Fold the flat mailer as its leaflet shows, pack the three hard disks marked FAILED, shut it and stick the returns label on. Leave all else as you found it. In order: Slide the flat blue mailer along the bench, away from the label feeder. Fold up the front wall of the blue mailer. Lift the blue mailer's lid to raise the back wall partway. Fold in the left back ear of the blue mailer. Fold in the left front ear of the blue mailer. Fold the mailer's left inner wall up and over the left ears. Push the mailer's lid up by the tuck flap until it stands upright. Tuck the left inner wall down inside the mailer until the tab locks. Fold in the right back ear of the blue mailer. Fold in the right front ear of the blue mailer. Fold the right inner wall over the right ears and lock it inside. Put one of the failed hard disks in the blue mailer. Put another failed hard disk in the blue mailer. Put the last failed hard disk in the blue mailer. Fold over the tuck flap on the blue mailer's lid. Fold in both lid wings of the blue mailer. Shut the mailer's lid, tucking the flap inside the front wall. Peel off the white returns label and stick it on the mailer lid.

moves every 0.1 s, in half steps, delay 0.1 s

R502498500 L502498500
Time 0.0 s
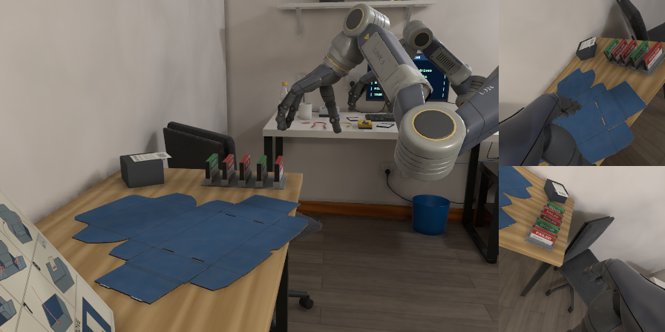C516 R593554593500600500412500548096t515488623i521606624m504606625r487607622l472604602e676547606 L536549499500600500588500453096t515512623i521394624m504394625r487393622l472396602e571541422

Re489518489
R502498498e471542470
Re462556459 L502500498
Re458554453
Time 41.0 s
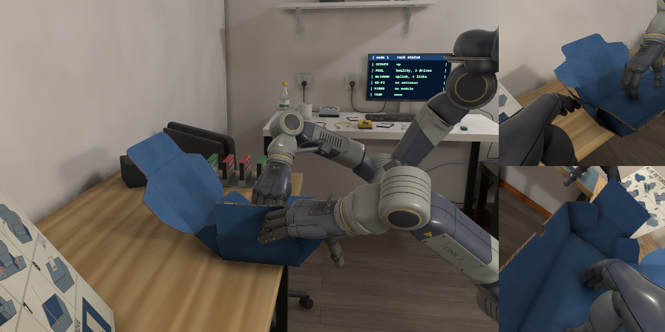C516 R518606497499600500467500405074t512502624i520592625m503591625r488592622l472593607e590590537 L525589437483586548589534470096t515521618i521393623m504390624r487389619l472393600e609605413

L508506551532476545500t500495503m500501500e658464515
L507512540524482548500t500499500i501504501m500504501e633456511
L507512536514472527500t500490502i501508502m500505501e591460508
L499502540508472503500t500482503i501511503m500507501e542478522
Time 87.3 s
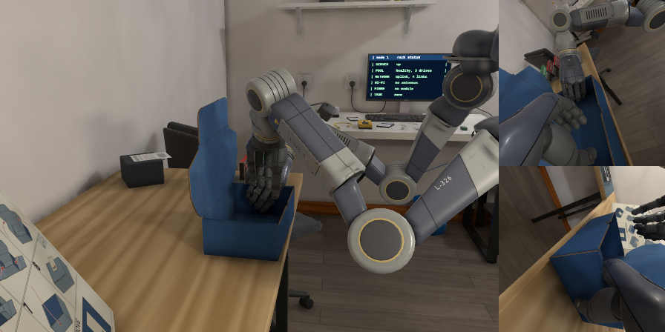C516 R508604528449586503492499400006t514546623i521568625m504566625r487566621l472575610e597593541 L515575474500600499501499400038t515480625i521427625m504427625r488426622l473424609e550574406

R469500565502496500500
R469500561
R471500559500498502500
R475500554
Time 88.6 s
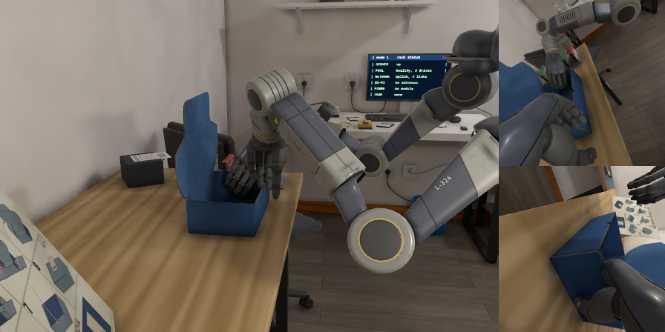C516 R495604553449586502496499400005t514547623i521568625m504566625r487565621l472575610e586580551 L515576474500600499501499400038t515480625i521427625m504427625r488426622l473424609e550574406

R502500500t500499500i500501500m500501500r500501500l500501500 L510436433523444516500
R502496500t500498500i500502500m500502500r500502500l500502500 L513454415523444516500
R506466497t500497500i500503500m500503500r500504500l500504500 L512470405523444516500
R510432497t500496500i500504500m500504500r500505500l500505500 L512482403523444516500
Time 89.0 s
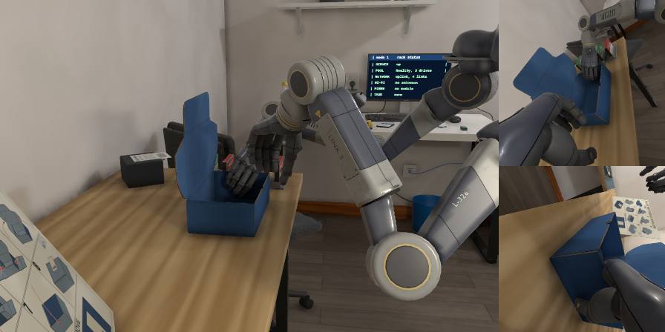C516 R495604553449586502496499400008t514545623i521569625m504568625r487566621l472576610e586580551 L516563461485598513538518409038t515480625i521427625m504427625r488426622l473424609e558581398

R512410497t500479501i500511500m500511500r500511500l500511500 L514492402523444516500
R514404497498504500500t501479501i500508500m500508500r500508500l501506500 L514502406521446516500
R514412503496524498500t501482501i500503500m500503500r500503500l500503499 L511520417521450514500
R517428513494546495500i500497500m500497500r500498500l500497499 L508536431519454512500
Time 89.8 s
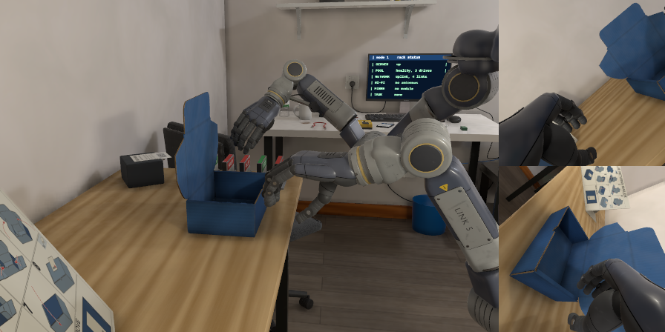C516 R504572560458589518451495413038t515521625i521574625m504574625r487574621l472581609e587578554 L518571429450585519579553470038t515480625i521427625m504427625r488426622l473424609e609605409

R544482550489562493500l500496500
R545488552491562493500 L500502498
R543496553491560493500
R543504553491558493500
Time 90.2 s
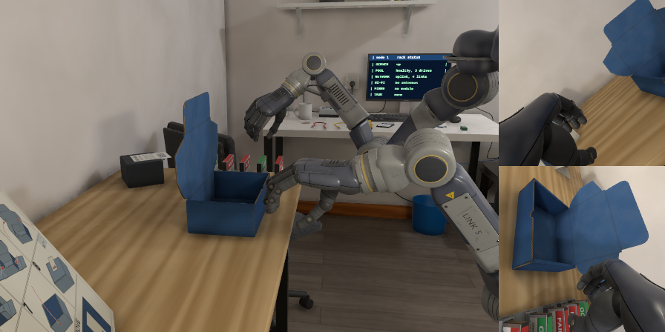C516 R514569572474592528416493446038t515520625i521574625m504573625r487574621l472576609e591581555 L518572429450584518579554471038t515480625i521427625m504427625r488426622l473424609e609605410

R538518547493558493500
R531530539493556493500 L502500500
R522542528493550493500
R516548519494546495500
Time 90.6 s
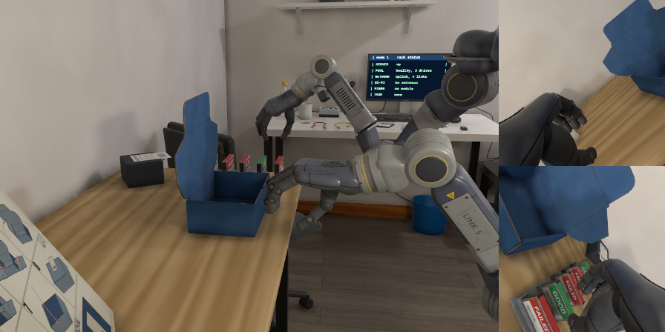C516 R522574583492595529401496487038t515520625i521574625m504573625r487574621l472576609e594585552 L518572429450585518579553471038t515480625i521427625m504427625r488426622l473424609e609605410

R507548509494542495500
R502542504496538496500
R502524502498522498500
hold
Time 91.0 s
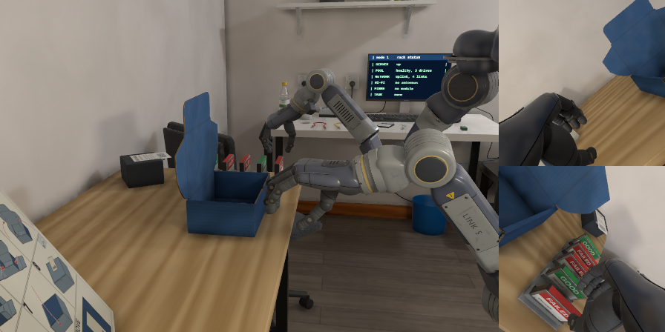C516 R524584585504597526401499517038t515520625i521574625m504573625r487574621l473576609e596589548 L518572429450585518579553471038t515480625i521427625m504427625r488426622l473424609e609605410

hold
hold
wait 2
R502498496 L504498498
hold
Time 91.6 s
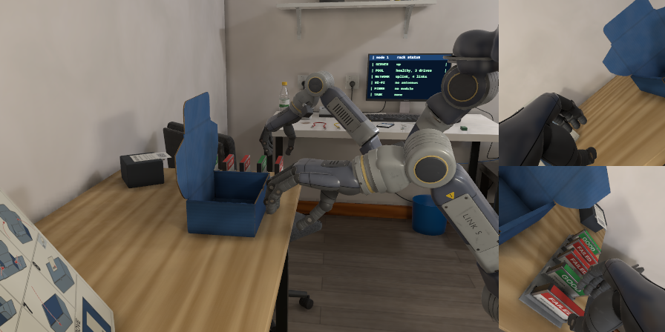C516 R524584585504597526402499518038t515520625i521574625m504573625r487574621l473576609e596589548 L518572429450585518579553471038t515480625i521427625m504427625r488426622l473424609e609605410

L502500498
hold
hold
R502516500500502500500t500505500i500495500m500495500r500495500l500495500
R502534500
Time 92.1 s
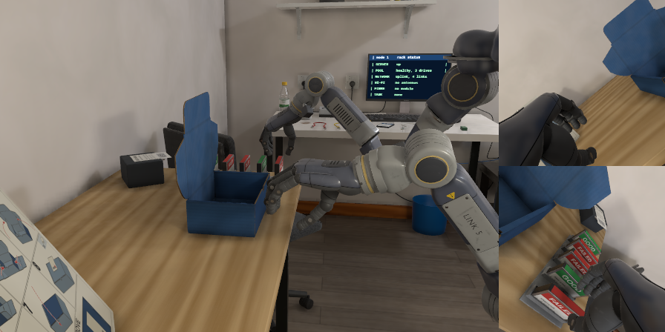C516 R524584584504597526402499518038t515520625i521573625m504573625r487574621l472576609e597590547 L518572429450585518579553471038t515480625i521427625m504427625r488426622l473424609e609605410

R502544500t500505500i500495500m500495500r500495500l500495500
R502544500t500505500i500495500m500495500r500495500l500495500
R502526500t500505500i500495500m500495500r500495500l500495500
R502508500t500505500i500495500m500495500r500495500l500495500
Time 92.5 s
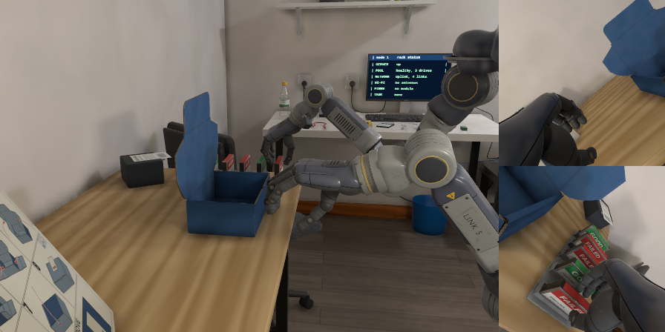C516 R524593584504597525402499518027t515526625i521568625m504567625r487568621l472570609e600593544 L518572429450585518579553471038t515480625i521427625m504427625r488426622l473424609e609605410

Rt500505500i500495500m500495500r500495500l500495500
Rt500505500i500495500m500495500r500495500l500495500
Rt500505500i500495500m500495500r500495500l500495500
Rt500505500i500495500m500495500r500495500l500495500
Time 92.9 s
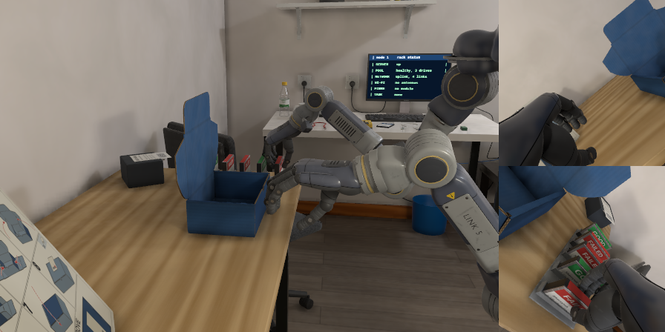C516 R524594585504597526402499518014t515532625i521561625m504561626r487562622l472563609e601593544 L518572429450585518579553471038t515480625i521427625m504427625r488426622l473424609e609605410

Rt501505498i500498499m500499499r500494500l500495500
Rt501514495i499494498m500497498r500498499
Rt502522491i499491496m500496497r501497499
Rt502524491i499490496m500495498r501496498
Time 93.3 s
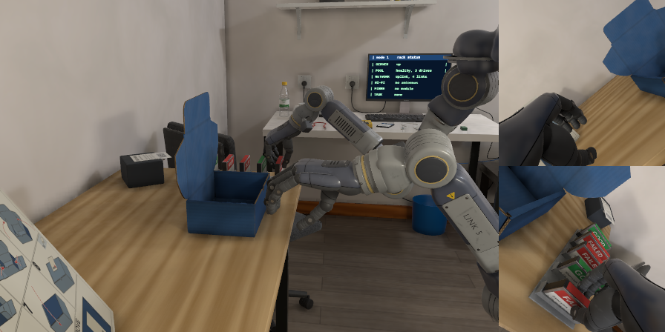C516 R524594585504597526402499518011t515533625i521559625m504559625r487558622l472557609e601593544 L518572429450585518579553471038t515480625i521427625m504427625r488426622l473424609e609605410

Ri500489495m500494497r501496499l500499500
Ri500488496
R502494498
R500480498i499489496r500496498
R500460498
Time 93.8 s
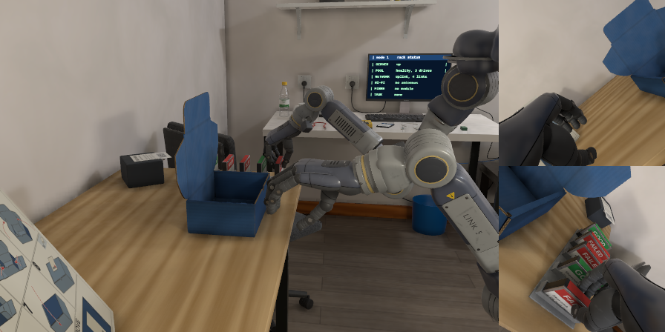C516 R524594585504597526402500518010t515534624i522559625m504559625r488559622l472556609e601593544 L518572429450585518579553471038t515480625i521427625m504427625r488426622l473424609e609605410

R502434500e473472530
R502414500
R502404498
R501406494500496500500
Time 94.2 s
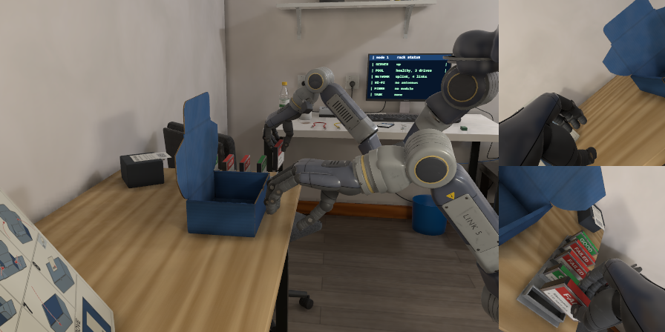C516 R524579585504597526402499518010t516535624i521560625m504559625r487558621l472556609e595588549 L518572429450585518579553471038t515480625i521427625m504427625r488426622l473424609e609605410

R492418477500474500500
R480434454500450500500
R470452434500438500500
R463470423500434500500
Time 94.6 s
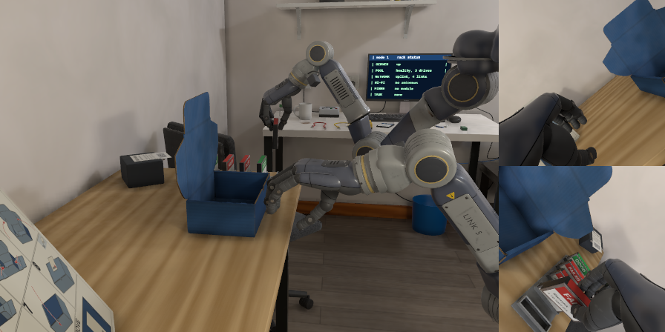C516 R521563578497597526400499493010t516535624i521560625m504559625r487558621l472556609e586577555 L518572429450585518579553471038t515480625i521427625m504427625r488426622l473424609e609605410

R459482415502434500500
R458490413502434500500
R459496415500436500500
R457500417498436500500
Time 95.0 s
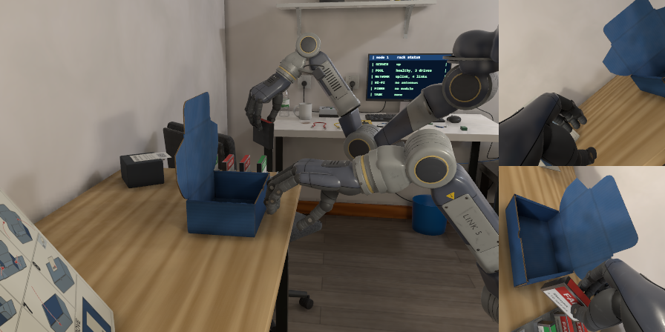C516 R511560559486596523416500445010t516535624i521560625m504559625r487558621l472556609e580572554 L518572429450585518579553471038t515480625i521427625m504427625r488426622l473424609e609605410

R457506421498438500500t500522491i499487495m501494498r501498499
R458512427500440500500
R458518437500444502500
R459528447500448502500
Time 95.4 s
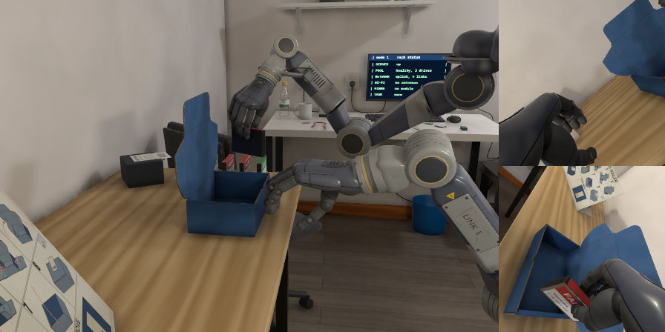C516 R500562542478597513451501413009t516535624i521560625m505559625r488558621l472556609e574567550 L518572429450585518579553471038t515480625i521427625m504427625r488426622l473424609e609605410

R465538465500454500500
R474540482500460500500t499521492
R487526493500476502500
hold
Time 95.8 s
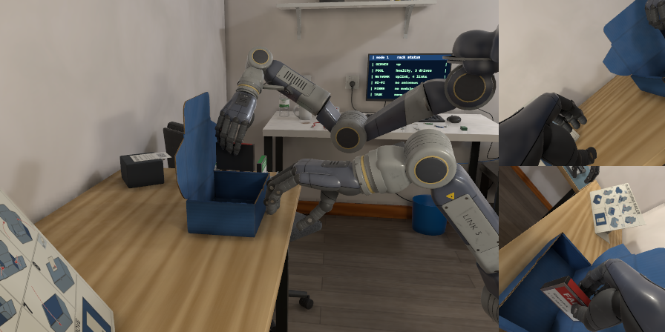C516 R493571536475597505481500402009t516535624i521560625m505559625r488558621l472556609e569562548 L518572429450585518579553471038t515480625i521427625m504427625r488426622l473424609e609605410

hold
hold
R502498500
hold
R502512500
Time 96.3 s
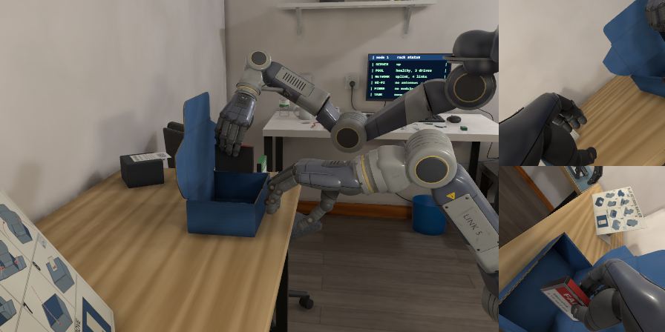C516 R493571535474596505482500402009t515535624i521560625m505559625r488558621l472556609e569562547 L518572429450585518579553471038t515480625i521427625m504427625r488426622l473424609e609605410

R502538500
R504558502
R504564502
R502562500
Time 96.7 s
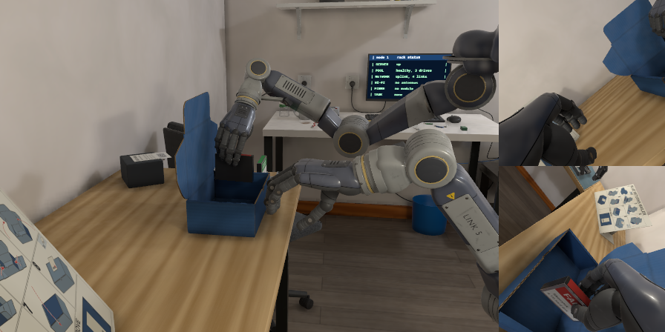C516 R493579536474596505482500402009t515535624i521560625m505559625r488558621l472556609e571566547 L518572429450585518579553471038t515480625i521427625m504427625r488426622l473424609e609605410

R502558500500502500500
R502548500
R502534500
R502520498
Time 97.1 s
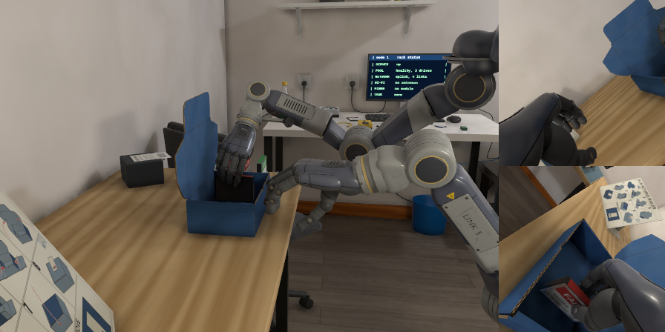C516 R493592536474597505481500402009t515535624i521560625m505559625r488558621l472556609e575572545 L518572429450585518579553471038t515480625i521427625m504427625r488426622l473424609e609605410

R504506498
hold
hold
hold
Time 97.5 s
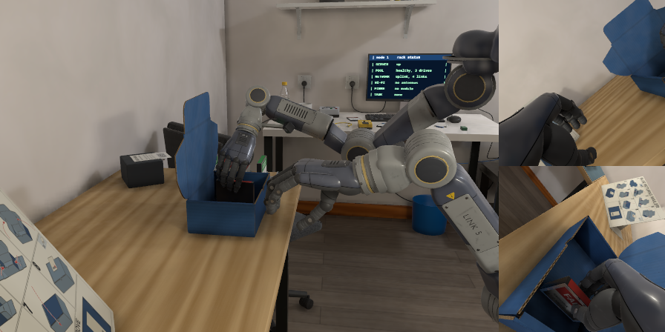C516 R493595536474596505481501402009t515535624i521560625m505559625r488558621l472556609e575574545 L518572429450585518579553471038t515480625i521427625m504427625r488426622l473424609e609605410

R502498500t499511497i500493498m500497499r500499500
Rt501500500i500499500m500499500r500499500
Rt500499500i500502500m500502500r500502500l500502500
Rt500498500i500503500m500503500r500503500l500503500
Rt500497500i500504500m500504500r500505500l500505500
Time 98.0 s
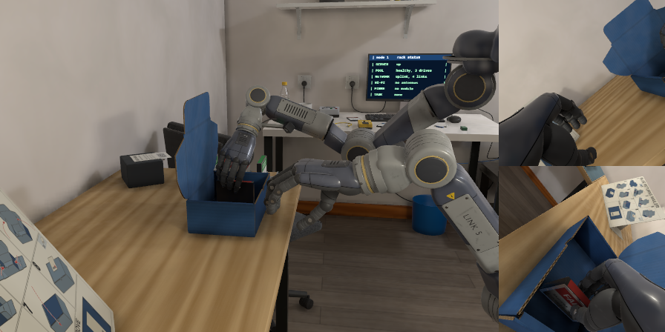C516 R493595536474596505481500402013t516533625i521561626m505560626r488559621l472556609e575573545 L518572429450585518579553471038t515480625i521427625m504427625r488426622l473424609e609605410

Rt500492500i500507500m500508500r500508500l500507500
Rt500488500i500510500m500511500r500510500l500513500
Rt500491500r500510500
Ri500505500l500510500
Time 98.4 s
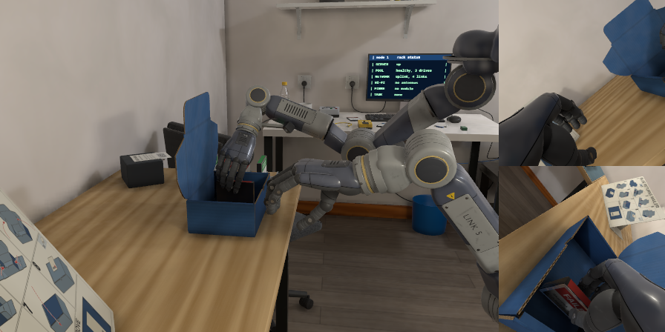C516 R493595536474596505481500402032t516523625i521570625m504570626r488569621l472568609e575573545 L518572429450585518579553471038t515480625i521427625m504427625r488426622l473424609e609605410

Rl500506500
hold
hold
hold
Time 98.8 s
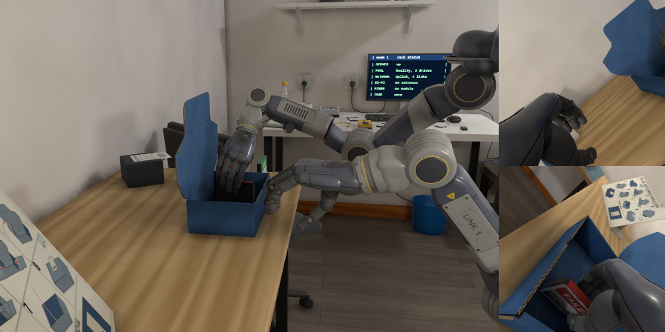C516 R493595536474596505481500402037t515520625i521573625m504573626r488574622l473575609e575573545 L518572429450585518579553471038t515480625i521427625m504427625r488426622l473424609e609605410

hold
R502492500
R502478500
R502454500
R502428498
R510412503500514500500
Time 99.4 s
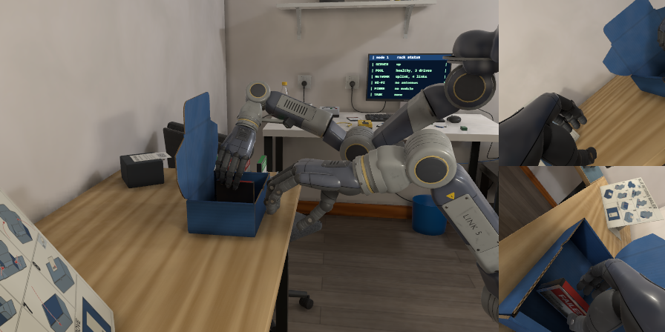C516 R493590536474596505481500402038t515520625i521573625m504573626r488574622l473575609e574571546 L518572429450585518579553471038t515480625i521427625m504427625r488426622l473424609e609605410

R527404514498538500500
R543410532498556500500
R555424556498564500500
R551444578498566500500
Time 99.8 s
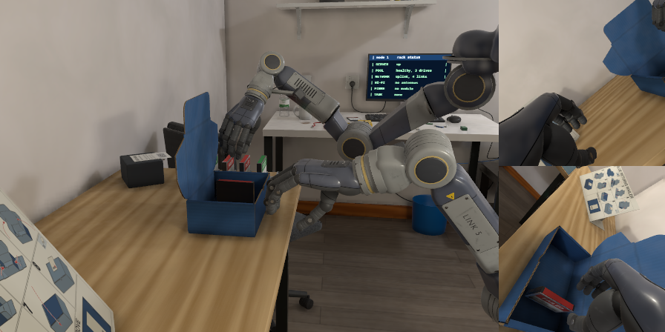C516 R498570540476596511458500409038t515520625i521573625m504573626r488574622l473575609e574569548 L518572429450585518579553471038t515480625i521427625m504427625r488426622l473424609e609605410

R538464595500566498500
R519484607500566498500
R499502608500564500500
R487522604500562500500
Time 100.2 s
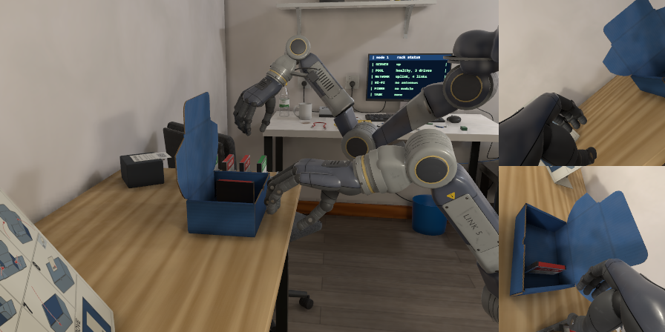C516 R506562560484597520419499442038t515520625i521573625m504573626r488574621l473575609e578571553 L518572429450585518579553471038t515480625i521427625m504427625r488426622l473424609e609605410

R478538594500560500500
R473552581502558500500
R472562567502554500500
R476568546502550500500
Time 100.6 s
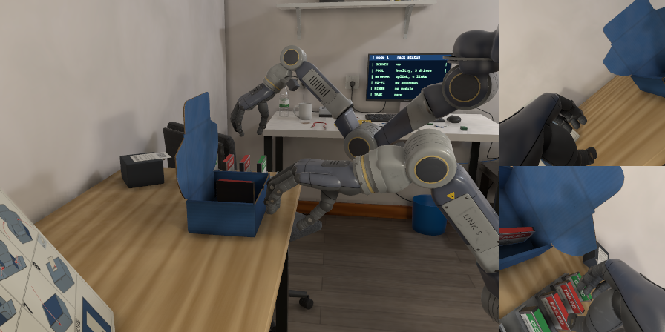C516 R502569582495597524401499484038t515520625i521573625m504573626r488574621l473575609e581572555 L518572429450585518579553471038t515480625i521427625m504427625r488426622l473424609e609605410

R484572527502544500500
R491556513502532500500
R496526502
hold
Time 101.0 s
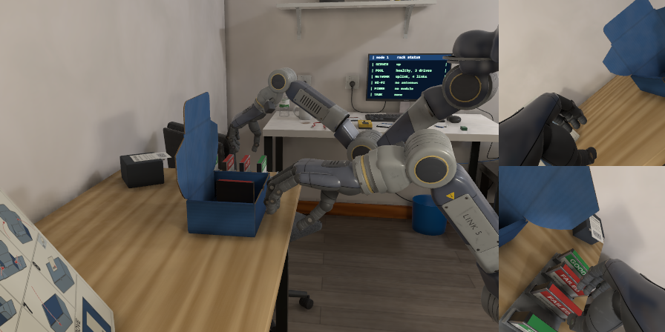C516 R499583590504597525401500517038t515520625i521573625m504573626r488574621l473575609e582576552 L518572429450585518579553471038t515480625i521427625m504427625r488426622l473424609e609605410

R502500496502500500500
hold
R500498498
R502508500t500506500i500495500m500495500r500495500l500495500
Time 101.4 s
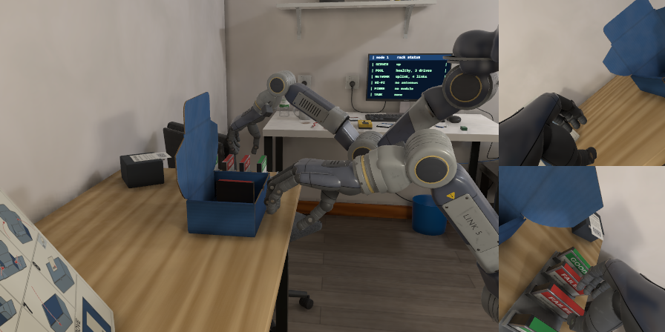C516 R499584589505596526402500519038t515520625i521573625m504573626r488574621l473575609e582576551 L518572429450585518579553471038t515480625i521427625m504427625r488426622l473424609e609605410

R504524498
R504538498t500506500i500495500m500494500r500495500
R502546500t500505500i500494500m500494500r500495500l500495500
R502536500t499505500i500495500m500494500r500495500l500495500e516514499
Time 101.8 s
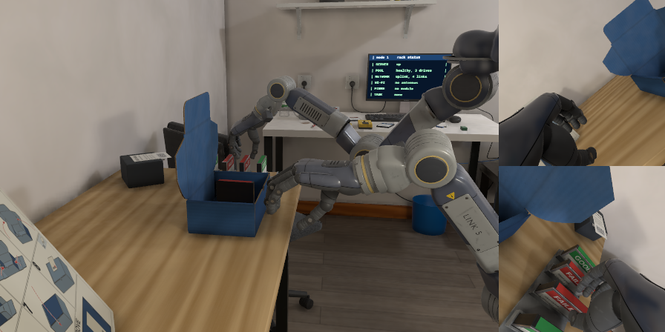C516 R499589589505596526402500518027t516526625i521568626m504568626r488569621l473571609e584579550 L518572429450585518579553471038t515480625i521427625m504427625r488426622l473424609e609605410

R504516498t499505500i500494500m500494500r500495500l500495500
Rt500505500i500494500m499494500r500495500l500495500
R502498500t500505500i500494500m499494500r500495500l500495500
Rt500505500i500494500m500494500r500495500l500495500
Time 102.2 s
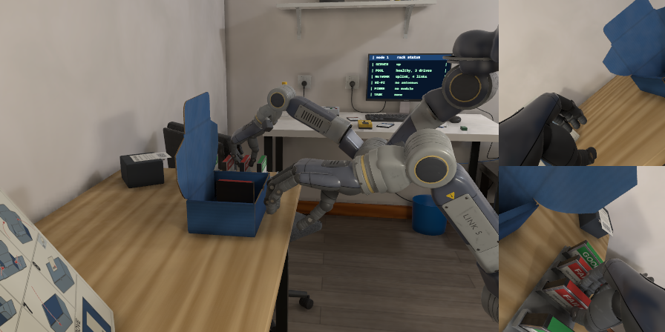C516 R499594589505596526402500518014t515532625i521561626m504561626r488563622l472565609e586581550 L518572429450585518579553471038t515480625i521427625m504427625r488426622l473424609e609605410

Rt500505499i500497499m500498499r500492500l500492500
Rt501514495i500494497m501497497
Rt502522491i499490495m500495496r500497499
Rt503525490i499489496m500494497r500496498
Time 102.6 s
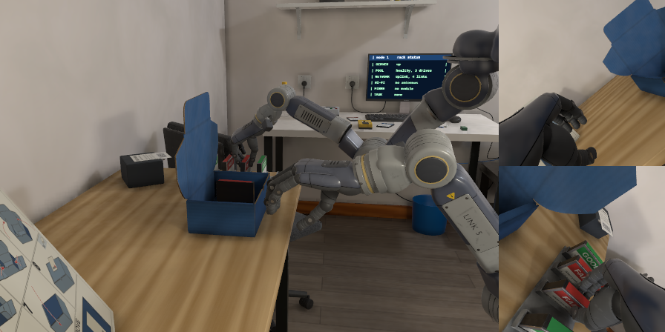C516 R499594589505596526402500518011t515532625i521559625m504559626r487557622l472557609e586581550 L518572429450585518579553471038t515480625i521427625m504427625r488426622l473424609e609605410

Rm500494498r501495498
R502498498t502523491r501495498
Ri500488496
hold
R502488500
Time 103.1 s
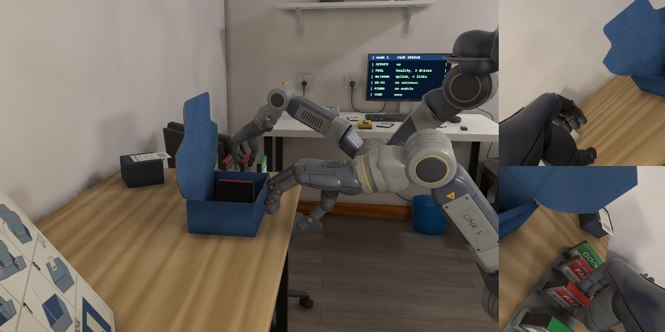C516 R499594589505596526402500518010t515534624i521558625m504559625r487558622l472555609e586581550 L518572429450585518579553471038t515480625i521427625m504427625r488426622l473424609e609605410

R502472500
R502446498
R502420498
R502406498
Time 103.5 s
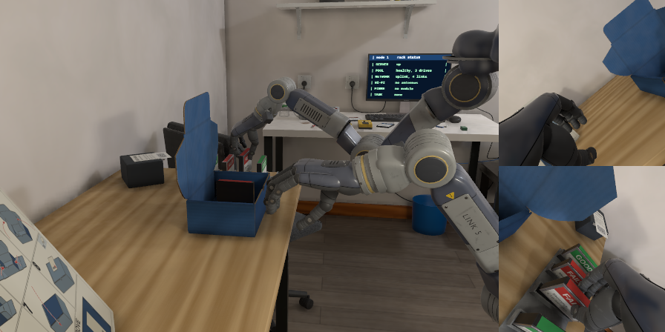C516 R499587589505597526402500518009t516534624i521559626m504558625r488557622l472555609e584579551 L518572429450585518579553471038t515480625i521427625m504427625r488426622l473424609e609605410

R502404498
R504414480500486500500
R512426449500460500500
R513442421500442500500
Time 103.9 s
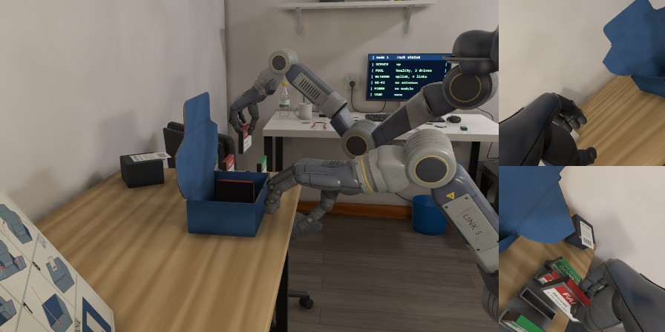C516 R500566584501597526400500505009t516534624i521559626m504558625r488556622l472555609e578568555 L518572429450585518579553471038t515480625i521427625m504427625r488426622l473424609e609605410

R512460403500436500500
R509474391500434500500
R504482385500434500500t499522492i499486495r500497499
R498488386500434500500
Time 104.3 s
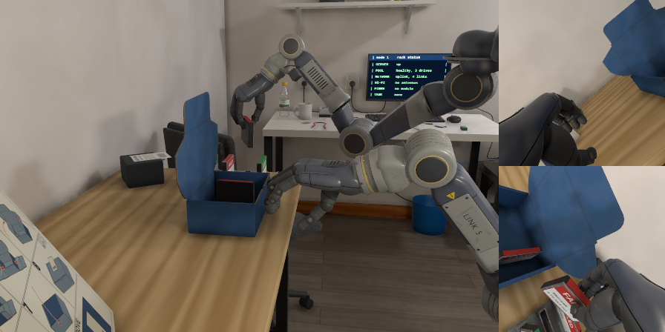C516 R501559562488596524410500457009t516534624i521559626m504558625r488556622l472555609e575568552 L518572429450585518579553471038t515480625i521427625m504427625r488426622l473424609e609605410

R492494388500434500500
R489500393498436498500
R483508397498438498500
R480518405500442500500
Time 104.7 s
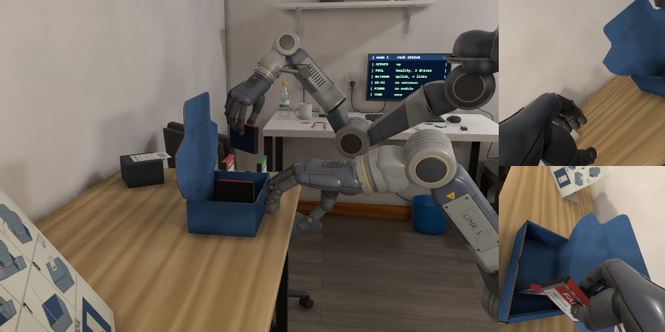C516 R498559541480596517436500423009t516534624i521559626m504558625r487557622l472555609e572566548 L518572429450585518579553471038t515480625i521427625m504427625r488426622l473424609e609605410

R477530418500446500500
R477540438500450500500
R476548460498456500500
R482542479498468502500
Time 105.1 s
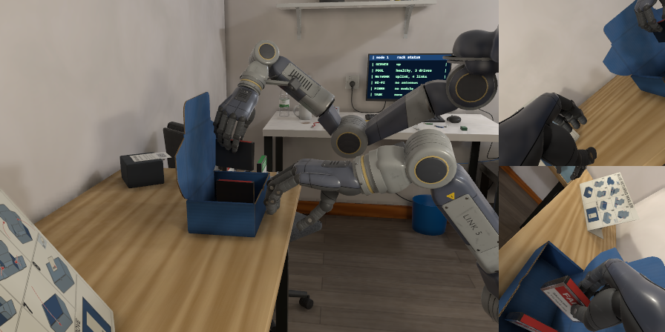C516 R493567524475597508472501404009t516534624i521559626m504558625r487557622l472555609e568564542 L518572429450585518579553471038t515480625i521427625m504427625r488426622l473424609e609605410

R493520493
hold
R504496500500500500500
hold
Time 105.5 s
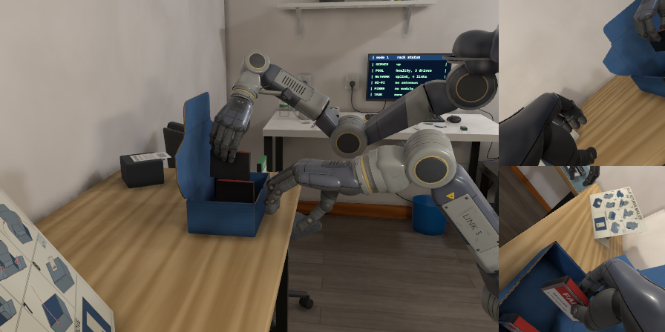C516 R491571523474596505481500402009t516534624i521559626m504558625r487557622l472555609e567564541 L518572429450585518579553471038t515480625i521427625m504427625r488426622l473424609e609605410

Rt498522492r501496498
hold
hold
hold
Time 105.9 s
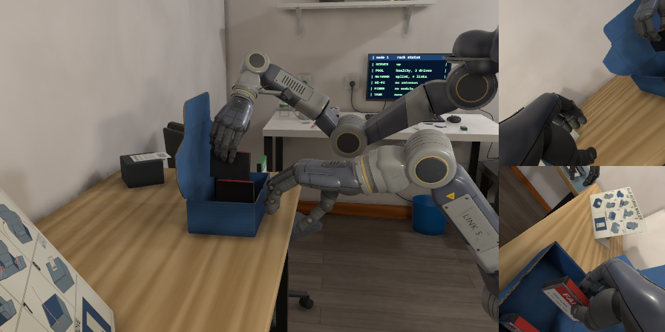C516 R491571523474596505482500402009t516534625i521559626m504558625r488556621l472555609e567564541 L518572429450585518579553471038t515480625i521427625m504427625r488426622l473424609e609605410

R504498502
hold
hold
hold
R502524498
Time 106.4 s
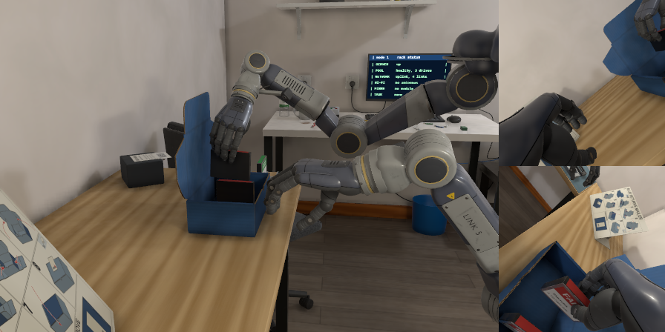C516 R491571523474596505481500402009t516534625i521559626m504558625r488556621l472555609e567564541 L518572429450585518579553471038t515480625i521427625m504427625r488426622l473424609e609605410

R502550500
R502564500
R502564500
R502560500
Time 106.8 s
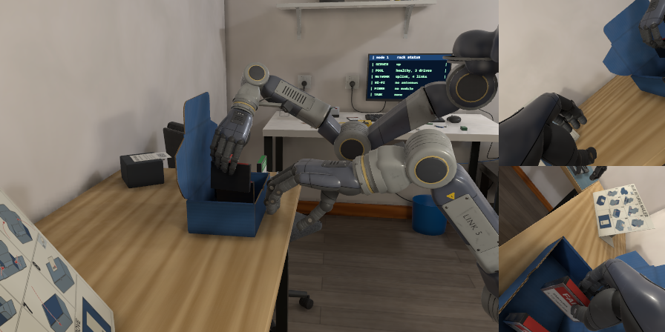C516 R491583523474596505481500402009t515534625i521559626m504558625r488556621l472555609e571571540 L518572429450585518579553471038t515480625i521427625m504427625r488426622l473424609e609605410

R502554500
R502542500
R502526500
R504512500
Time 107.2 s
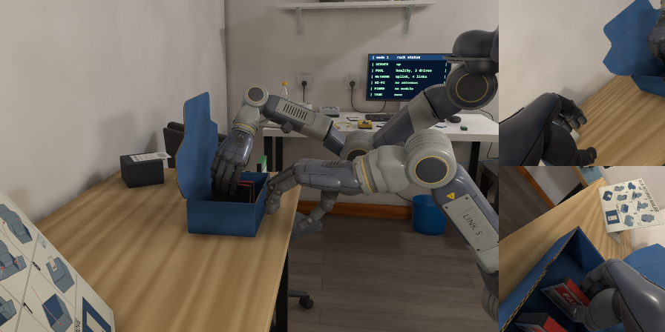C516 R491593523474596505482500402009t515534625i521559626m504558625r488556621l472555609e573574539 L518572429450585518579553471038t515480625i521427625m504427625r488426622l473424609e609605410

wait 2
R502500500t499511496i500493497m500497499r500498499
Rt501500500i500499500m500499500r500499500
Rt500498500i500502500m500502500r500502500l500502500
Rt500498500i500503500m500503500r500503500l500503500
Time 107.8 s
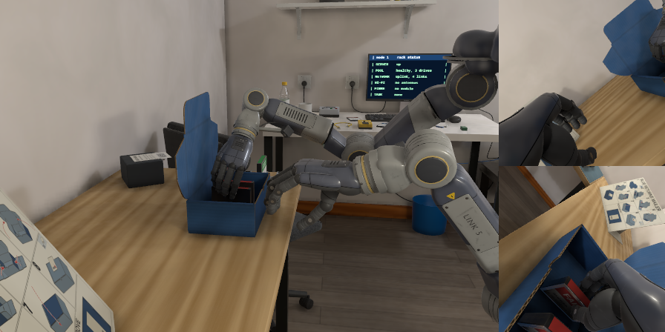C516 R491595523474596505481500402011t515533625i521559626m503559626r488557621l472555609e574575539 L518572429450585518579553471038t515480625i521427625m504427625r488426622l473424609e609605410

Rt500497500i500504500m500504500r500504500l500505500
Rt500493500i500507500m500507500r500509500l499510500
Rt500489500i500512500m500512500r500513500l499515500
Ri500509500r500510500l499513500
